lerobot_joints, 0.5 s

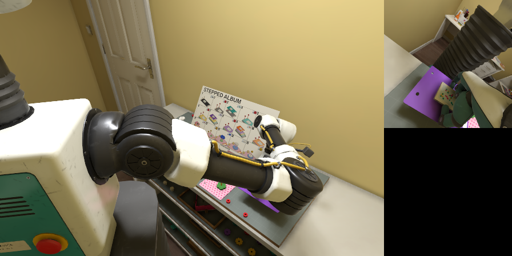R joints -1 58 84 85 -111 -131, 248 -501 890, 0 0 -100, -65 76 0, 27, tips 16 18 107, 16 76 107, 6 45 62, -10 42 56, -22 42 51. Torso joints 440. Base. Camera -304 -259 1558, 83 -1 -56, -7 -99 -8
{"j1.pos": -1.4, "j2.pos": 57.8, "j3.pos": 84.5, "j4.pos": 84.8, "j5.pos": -111.2, "j6.pos": -131.0, "grip.pos": 29, "thumb_x.pos": 16.3, "thumb_y.pos": 18.2, "thumb_z.pos": 106.8, "index_x.pos": 16.1, "index_y.pos": 76.2, "index_z.pos": 107.5, "middle_x.pos": 6.5, "middle_y.pos": 45.2, "middle_z.pos": 62.2, "ring_x.pos": -10.5, "ring_y.pos": 42.2, "ring_z.pos": 56.3, "little_x.pos": -22.0, "little_y.pos": 41.7, "little_z.pos": 50.9, "t1.pos": 439.5, "forward.pos": 0.0, "left.pos": 0.0, "turn_left.pos": 0.0}

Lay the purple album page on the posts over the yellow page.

{"j1.pos": -1.8, "j2.pos": 58.0, "j3.pos": 85.0, "j4.pos": 85.2, "j5.pos": -110.8, "j6.pos": -130.6, "grip.pos": 13, "thumb_x.pos": 16.6, "thumb_y.pos": 25.3, "thumb_z.pos": 105.3, "index_x.pos": 17.0, "index_y.pos": 69.6, "index_z.pos": 105.9, "middle_x.pos": 6.5, "middle_y.pos": 44.4, "middle_z.pos": 62.8, "ring_x.pos": -10.2, "ring_y.pos": 42.0, "ring_z.pos": 56.4, "little_x.pos": -21.7, "little_y.pos": 41.7, "little_z.pos": 50.8, "t1.pos": 439.6, "forward.pos": 3.8, "left.pos": 43.2, "turn_left.pos": 8.5}
